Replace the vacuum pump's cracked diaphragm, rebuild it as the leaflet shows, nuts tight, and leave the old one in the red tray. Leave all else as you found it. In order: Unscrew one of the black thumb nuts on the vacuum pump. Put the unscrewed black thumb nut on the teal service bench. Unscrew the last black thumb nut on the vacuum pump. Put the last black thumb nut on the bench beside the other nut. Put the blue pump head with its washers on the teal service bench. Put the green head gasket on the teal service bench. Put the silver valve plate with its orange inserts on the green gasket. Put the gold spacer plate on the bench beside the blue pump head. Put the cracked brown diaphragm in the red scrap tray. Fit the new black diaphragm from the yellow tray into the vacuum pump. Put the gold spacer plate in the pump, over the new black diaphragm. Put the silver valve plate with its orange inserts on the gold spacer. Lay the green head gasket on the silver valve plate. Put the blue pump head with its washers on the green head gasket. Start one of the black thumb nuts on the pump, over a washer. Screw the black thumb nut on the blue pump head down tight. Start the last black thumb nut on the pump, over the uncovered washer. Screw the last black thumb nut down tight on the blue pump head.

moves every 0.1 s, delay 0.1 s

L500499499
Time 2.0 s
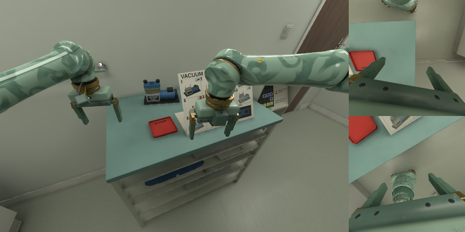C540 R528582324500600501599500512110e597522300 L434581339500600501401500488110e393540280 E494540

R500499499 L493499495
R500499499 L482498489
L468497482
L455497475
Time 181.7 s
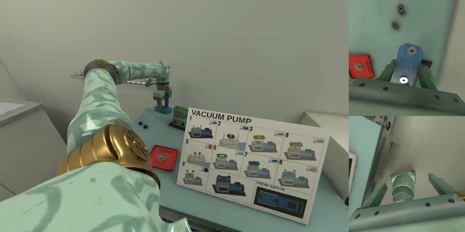C533 R601586228501600500540500408110e597524155 L484594410500600502549499587055e442530351 E567533

L518486491
L519488490
L520490490
L521493490
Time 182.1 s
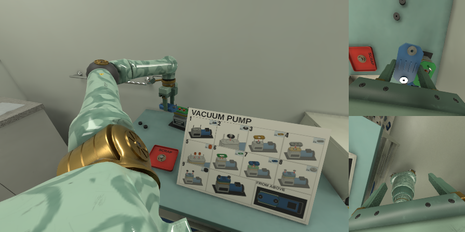C533 R601586228501600500540500408110e597524155 L493589406500600502549499587055e443530352 E567533

L519496490
L516498491
L511498494
L506498497
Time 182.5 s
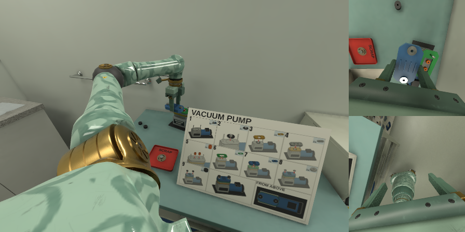C533 R601586228501600500540500408110e597524155 L500588402500600501549499587055e446534353 E567533

hold
hold
hold
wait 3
L504499505
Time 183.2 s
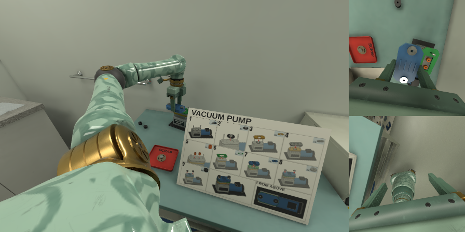C533 R601586228501600500540500408110e597524155 L501588402500600501549499587055e447535354 E567533

L508499511
L510501515e524546508
L510501517501499500500e529540506
L512499517
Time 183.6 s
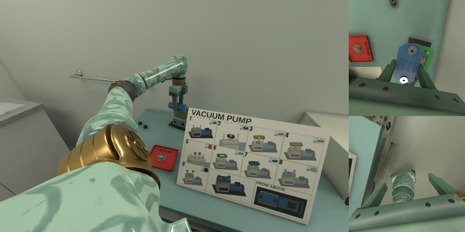C533 R601585228501600500540500408110e597524155 L505588407500600501549499587055e453548356 E567533

L512500517
L511499515
L510500512
L506501508
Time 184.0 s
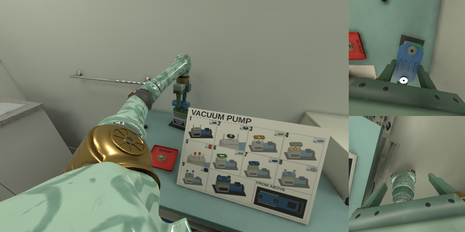C533 R601585228501600500540500408110e597524155 L510588414500600501549499587055e467556358 E567533

L503503505
L501502502500500499500
hold
L500498500
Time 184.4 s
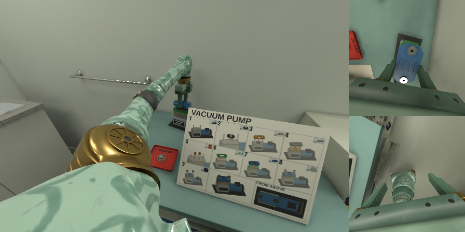C533 R601585228501600500540500408110e597524155 L511589416501600501549499587055e472558358 E567533

hold
hold
hold
hold
L499500500
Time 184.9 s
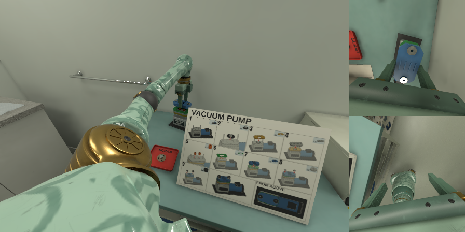C533 R601585228501600500540500408110e597524155 L511589416501600501549499587055e472558358 E567533

L499502500
L500503500500499500500
L500504500
L499504499
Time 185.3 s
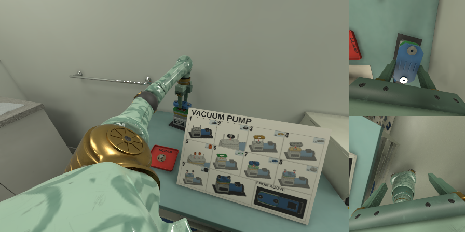C533 R601585228501600500540500408110e597524155 L511591416501600501548499588055e472558358 E567533

L499504499
L499504500
L500505500
L500505499
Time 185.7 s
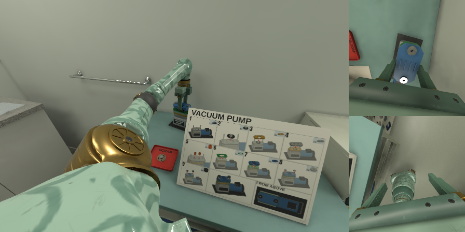C533 R601585228501600500540500408110e597524155 L511594416501600501548499588055e471559358 E567533

L500504499
L499504500
L499504500
L500504499
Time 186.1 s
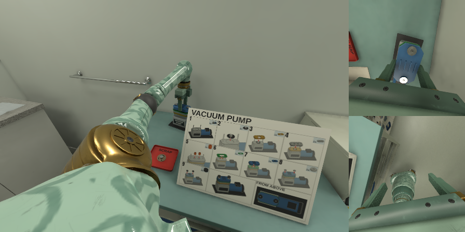C533 R601585228501600500540500408110e597524155 L511596416501600501548499588055e471560358 E567533

L500504499
hold
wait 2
L500499500500500500500
hold
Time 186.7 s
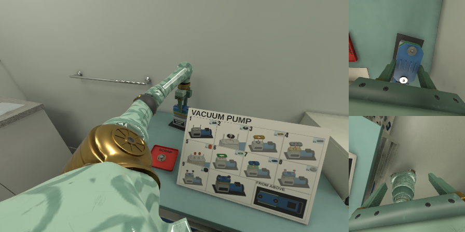C533 R601586228501600500540500408110e597524156 L511597416500600501548499588055e471561358 E567533

L499499500
hold
L499500500500500500522
hold
hold
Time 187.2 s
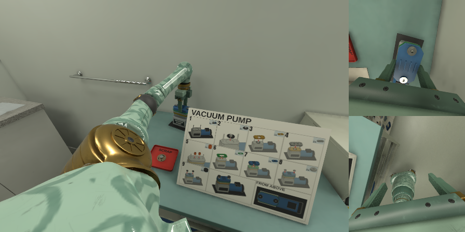C533 R601585228501600500540500408110e597524155 L511597416500600501548499588061e471561358 E567533

hold
L500498499
L500489499
L498479500500498500500
L492472500500490499500
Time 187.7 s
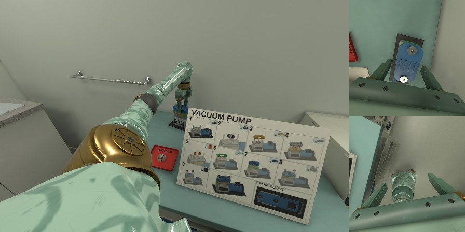C533 R601585228501600500540500408110e597524155 L511595416500600501548499588077e471560358 E567533

L484471500500482499500
L470479500500474500500
L457490500500467500500
L450497499499462499500
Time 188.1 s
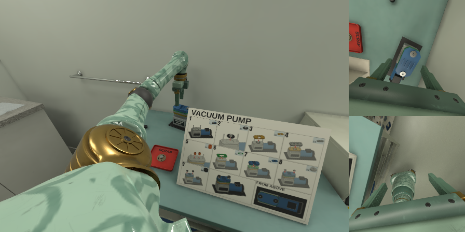C533 R601586228500600500540500408110e597524155 L504585416501600502525498597077e465553359 E567533

L449498499499459499500
L452499499500457500500
L454501500500455500460
L455507500500454499500
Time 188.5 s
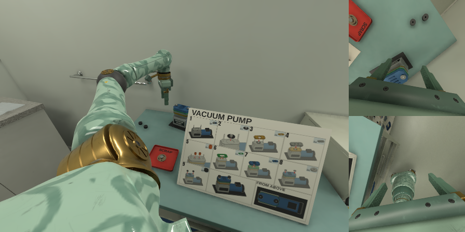C533 R601585228500600500540500408110e597524155 L480585416500600501456499590077e443531352 E567533

L457513501500454499500
L459520500500454499500
L462527500500455500500
L466534500500457500500
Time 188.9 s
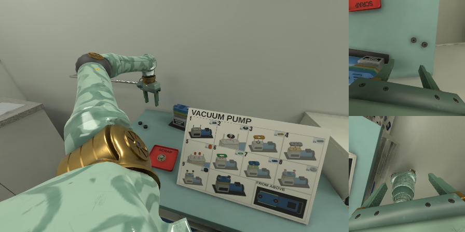C533 R601585228500600500540500408110e597524155 L464590416501600501412500548050e439525348 E567533

L469541500500460500500
L472542500500466500500
L474541500500473500500
L481533499500482500500
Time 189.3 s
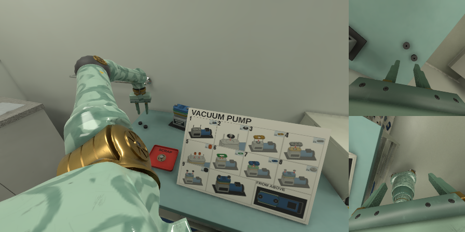C533 R601585228500600500540500408110e597524155 L450608416501600501401501489037e439527349 E567533

L490523499500490500500
L496512499
hold
hold
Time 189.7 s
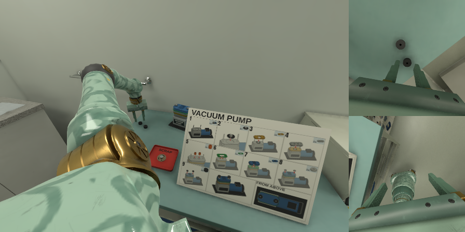C533 R601585228501600500540500408110e597524155 L445619416501600501404502471037e440532350 E567533

L500499500
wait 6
L501500500
hold
hold
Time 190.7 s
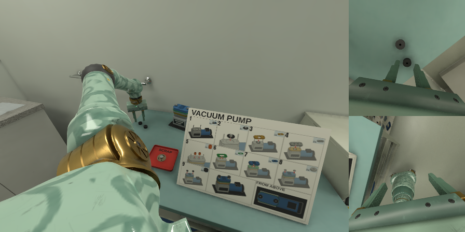C533 R601585228501600500540500408110e597524155 L445619416501600501404501472037e440533350 E567533

hold
L499506499
L499513500500499500500
L499514500
